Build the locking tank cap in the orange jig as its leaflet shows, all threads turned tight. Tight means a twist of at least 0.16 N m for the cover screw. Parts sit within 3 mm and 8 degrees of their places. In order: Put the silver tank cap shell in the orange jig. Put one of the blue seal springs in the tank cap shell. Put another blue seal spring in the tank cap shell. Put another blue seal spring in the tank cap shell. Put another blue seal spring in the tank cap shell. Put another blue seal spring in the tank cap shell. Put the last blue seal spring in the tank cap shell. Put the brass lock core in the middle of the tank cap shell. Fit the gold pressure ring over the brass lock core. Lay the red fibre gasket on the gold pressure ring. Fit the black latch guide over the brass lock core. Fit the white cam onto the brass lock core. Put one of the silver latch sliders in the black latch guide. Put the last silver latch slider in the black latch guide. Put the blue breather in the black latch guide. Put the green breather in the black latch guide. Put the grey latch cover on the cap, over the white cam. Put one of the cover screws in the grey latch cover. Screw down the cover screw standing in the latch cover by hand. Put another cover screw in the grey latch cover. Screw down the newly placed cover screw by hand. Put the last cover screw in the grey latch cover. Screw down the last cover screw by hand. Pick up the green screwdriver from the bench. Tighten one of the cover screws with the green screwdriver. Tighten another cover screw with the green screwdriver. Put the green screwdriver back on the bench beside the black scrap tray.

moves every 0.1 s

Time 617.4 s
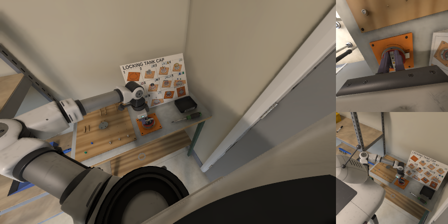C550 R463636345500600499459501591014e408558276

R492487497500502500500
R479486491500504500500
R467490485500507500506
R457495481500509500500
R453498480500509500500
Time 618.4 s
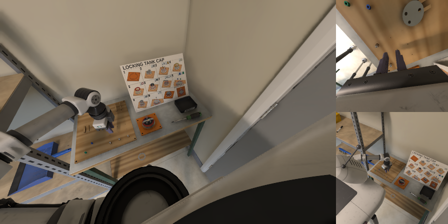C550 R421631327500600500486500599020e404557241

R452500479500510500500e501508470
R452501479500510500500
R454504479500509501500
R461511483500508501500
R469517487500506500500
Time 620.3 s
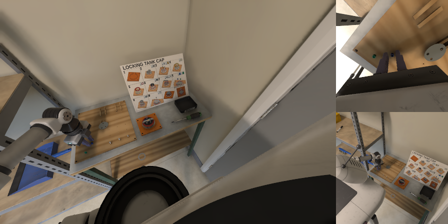C550 R395643315500600500505500600020e404566227

R500502500
R500500500500500500479
R500500500
hold
hold
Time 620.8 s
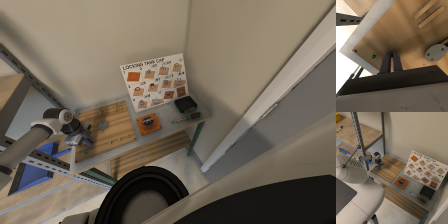C550 R395643315500600500505500600008e404567227

hold
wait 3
R500492500
R500484501
R503475501
R507472503
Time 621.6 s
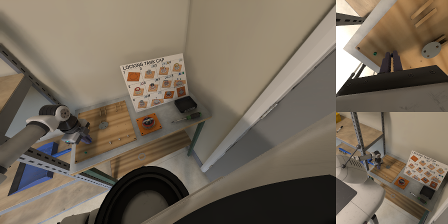C550 R395637316500600500505500600008e405563227

R519476510
R532484517500501500500
R541492521e497497519
R544497522500501500500
R546500523
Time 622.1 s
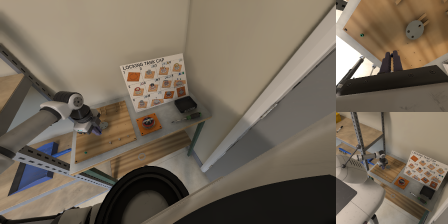C550 R412630324499600500506500600008e404559235

R547500523500501499500
R547500523
R546500524500501500500
R546500524500502500500
R546500523
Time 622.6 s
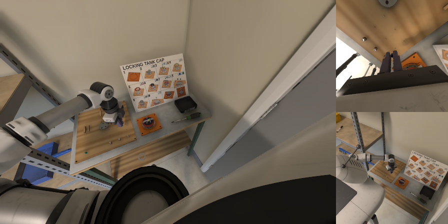C550 R437630337500600500508500600008e404557254

R546500523
R546500523500501500500
R542502521e509504539
R536504518501501500500
R525506512
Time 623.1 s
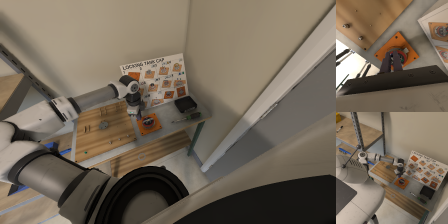C550 R460630348499600500510500600008e408558275

R514508507
hold
R501502501
hold
hold
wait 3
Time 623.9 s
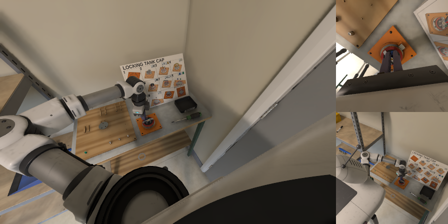C550 R464632350500600501510499599008e409559279

R500503500
R500505500
R500506500
R500506500
hold
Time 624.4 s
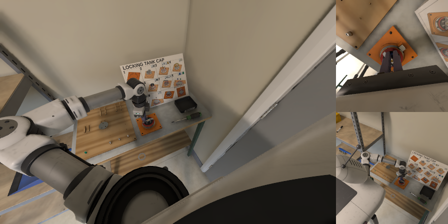C550 R464635350500600501510499599008e409560279

hold
R500500500
hold
hold
R500500500500500500510
R500500500500500500506
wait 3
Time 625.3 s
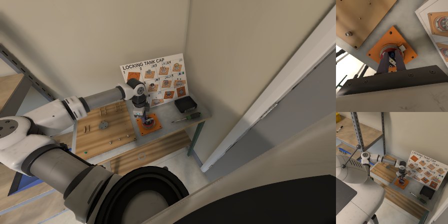C550 R464635350500600501510499599016e409560279

hold
hold
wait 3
R497494498
R492489494
R480490486500501500500
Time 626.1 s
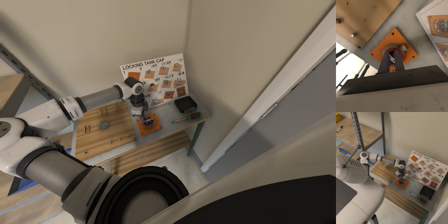C550 R461632348500600501510499599014e409559277

R469494479500502500506
R462497474500502500500
R459498472500502500500
R458500471500502500500
R458500471499502500500
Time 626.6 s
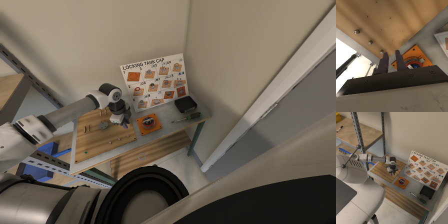C550 R440631334500600501514499599020e404557254

R458500471499502500500
R458500470500502500500e500504455
R458500470500502500500e502505457
R457500471500502500500
R457500471499502501500
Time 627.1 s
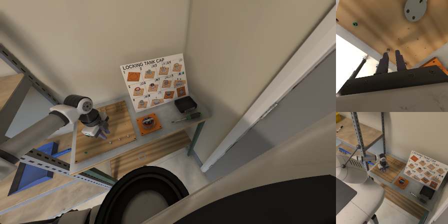C550 R418631318500600501518499598020e405559231

R458500470499502501500
R459501471500502500500
R460504472500502500500
R466511476
R474518482499501500500
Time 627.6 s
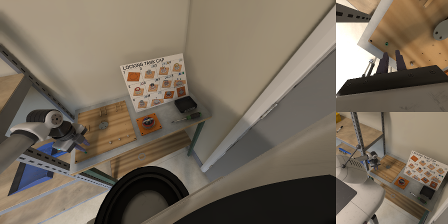C550 R397634304500600500521500598020e408561216

R485519491
R495515497500501501500
R500508500
R500503500500500500500
hold
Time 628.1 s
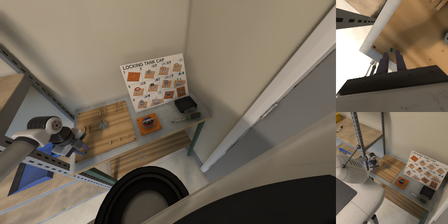C550 R395640302500600500522500598020e408564214

hold
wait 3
R500504500
R500508500
R499510500
R499508500
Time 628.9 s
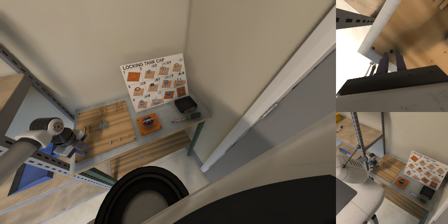C550 R395642302500600500522500598020e408565215

hold
hold
R500500501500500500480
hold
R500501500
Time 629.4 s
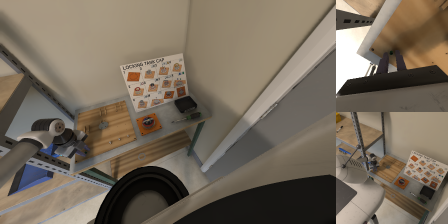C550 R395643303500600500522500598020e408566215

hold
hold
hold
hold
hold
R500491500
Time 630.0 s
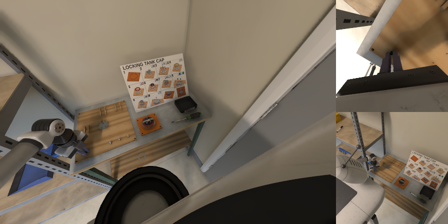C550 R395643303500600500522500598008e408566215

R501482500
R503474502
R508471505e501489502
R520477513
R532486521500501500500
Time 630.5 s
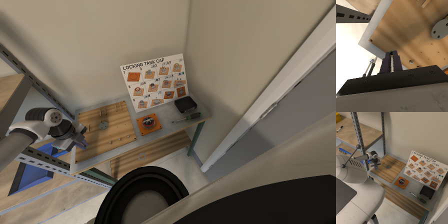C550 R401631306500600500522500598008e408561216

R540493527
R544498529
R545500529500501499500
R545500529
R546500529500501500500
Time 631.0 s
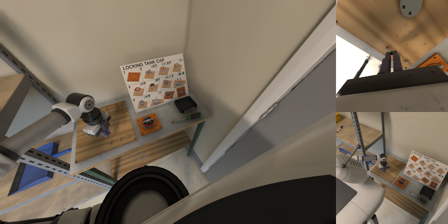C550 R424630322500600500524500597008e405558232

R545500529
R545500529501501500500
R545500529e500504544
R545500529500501500500e503503548
R546500529
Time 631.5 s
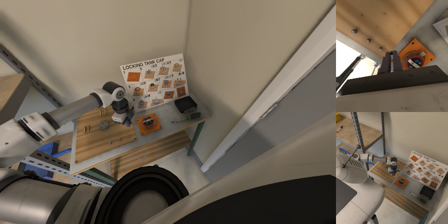C550 R449630337499600500525500597008e404557257

R546500529500501499500
R545500528
R541501527501501500500
R536503523
R525506516
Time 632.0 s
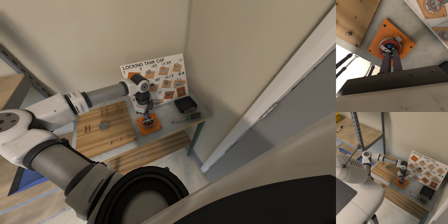C550 R470631351499600500527500596008e411557282

R514508509
R505506504
hold
hold
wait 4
R499503500
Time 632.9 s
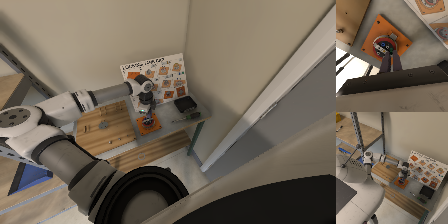C550 R472633352500600501527500596008e413558286

R499505500500500501500
R499507500
R500506500
R500504500
hold
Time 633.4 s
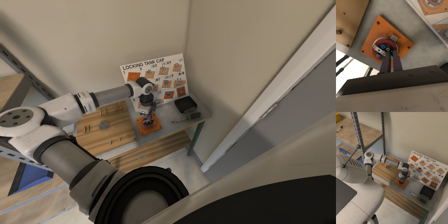C550 R472635352499600501527500596008e413559286

hold
hold
R500500500500500500510
R500500500500500500506
hold
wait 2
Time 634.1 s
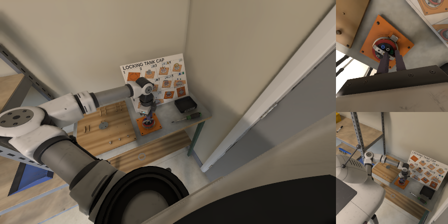C550 R472636352499600501527500596018e413559286

hold
hold
hold
R497494499
R491489499
R478489497500501500500
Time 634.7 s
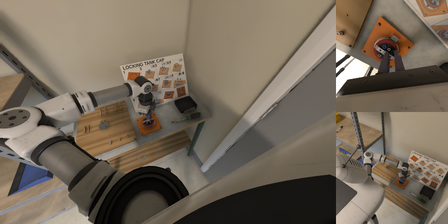C550 R470633352499600501527500596014e412558285

R465493496500502500540
R456497494500502500540
R452499494500502500540e488504469
R450500494500502500540e489507470
R450500494500503500540
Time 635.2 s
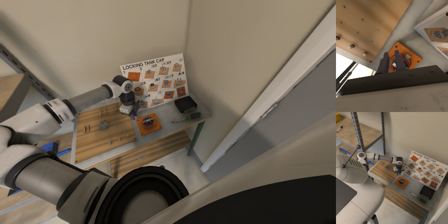C550 R448631349499600501530500595024e406559270

R449500493499503500538
R450500493499502500500
R450500493500502500500
R450500494500502500500
R451501494500502500500
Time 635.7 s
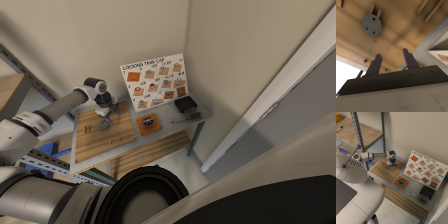C550 R421631346500600500535500594063e404561258

R453504494500502500500
R460511494500502500500
R469517496
R483517498500501500500
R494514499
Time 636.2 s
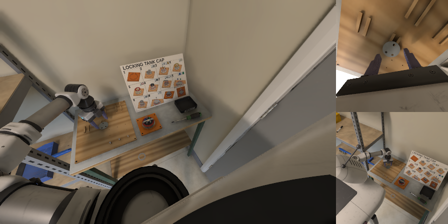C550 R402637343501600500538500593062e403565254

R499508500
hold
hold
R501500500
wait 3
R500504500
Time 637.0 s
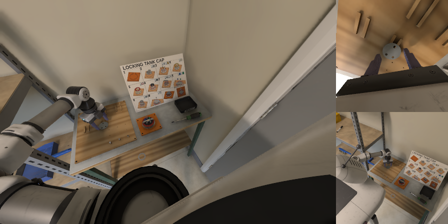C550 R402639343500600500538500593062e402566254

R500509500500500501500
R500510500
R500508500
hold
R500501500
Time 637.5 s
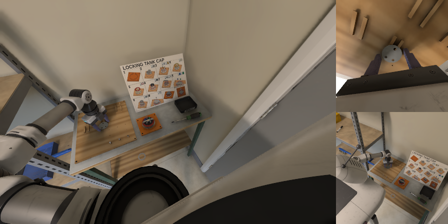C550 R402643343499600500538500593062e402568254

R500500500500500500460
R500500500500500500460
R500500500500500500460
R500500500500500500460
R500500500500500500490
R500500500500500500490
R500500500500500500490
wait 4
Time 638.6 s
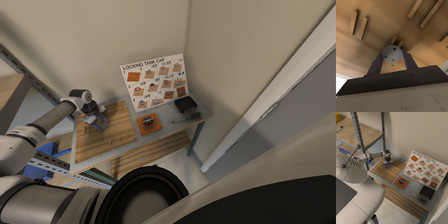C550 R402643343499600500538500593053e402568254

R500492500
R501484500
R506476500
R513474501
R527479502500501500500
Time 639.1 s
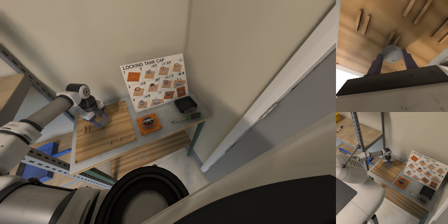C550 R405634344499600500538500593053e403563254

R539488503
R547494504500501500500e502496510
R551498504500502499500e502499513
R552500503e502499514
R552499503
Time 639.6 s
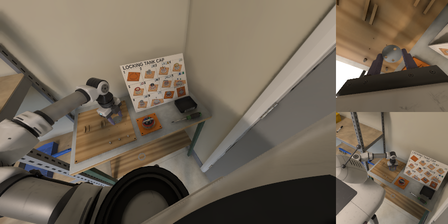C550 R429631345499600500540500592053e404560259

R552499503500501500500
R552500504500502500500
R551500504
R550500503500502499500
R546501503
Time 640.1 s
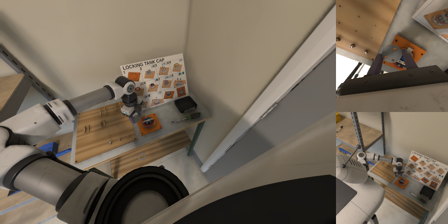C550 R457631347499600500542500591053e407558272

R540503503
R528506502500501500500
R515508501
R506505500
hold
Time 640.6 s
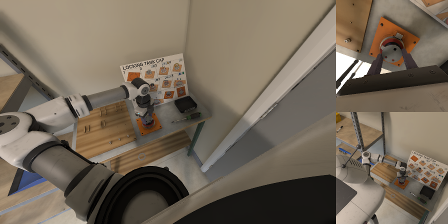C550 R470633348500600500544500590053e410558281

R500500500
hold
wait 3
R500502500
R500504500500500501500
R500505500
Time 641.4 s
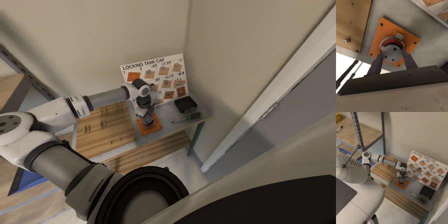C550 R470635348499600500544500590053e411559281

R500505500
hold
hold
R501500500
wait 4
R499501500
hold
hold
hold
R500501500500500500510
R500501500500500500507
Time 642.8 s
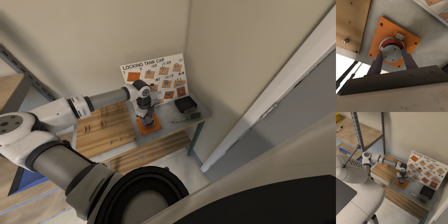C550 R470636348499600500544500590053e411559282

hold
hold
hold
hold
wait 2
R499494500
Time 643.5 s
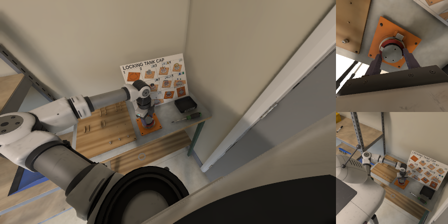C550 R470636348499600500544500590060e411559282

R497488498
R488487489500502500500e494497483
R477491480500503500460
R469495475500504500500
R466498472500504500500
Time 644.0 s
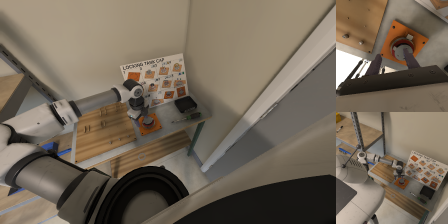C550 R461631340499600500547500588060e407557270

R465501470500504499500
R466504471499504499500
R470509475499504500500
R476514481500503501500
R486515488500502500500
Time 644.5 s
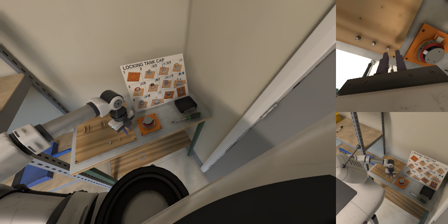C550 R445634327500600500553500585020e403559248

R495512495
R499507499
hold
hold
hold
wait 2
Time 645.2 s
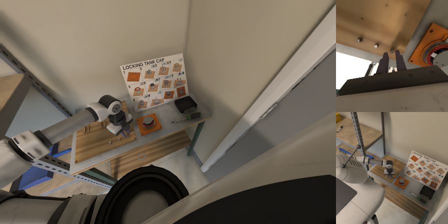C550 R443638325500600500554500584020e403561246

hold
R500505501
R500510501
R500511500
R500509500
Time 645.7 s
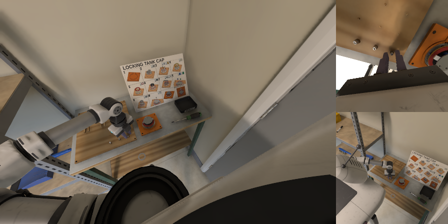C550 R443641325500600500554500584020e403562247

R500505500
hold
hold
R500500500500500500480
hold
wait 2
